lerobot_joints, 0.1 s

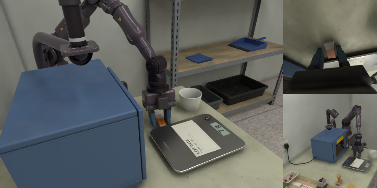R joints 33 45 -25 93 16 39 36, 280 -382 15, -3 -17 -98, 99 -15 0, 38. Camera 45 -848 407, 31 82 -49, 92 -38 -5
{"j1.pos": 32.8, "j2.pos": 44.9, "j3.pos": -25.3, "j4.pos": 93.4, "j5.pos": 16.1, "j6.pos": 38.7, "j7.pos": 36.2, "grip.pos": 40}

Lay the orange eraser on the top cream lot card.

{"j1.pos": 32.9, "j2.pos": 45.2, "j3.pos": -25.2, "j4.pos": 93.4, "j5.pos": 16.2, "j6.pos": 38.5, "j7.pos": 36.1, "grip.pos": 15}
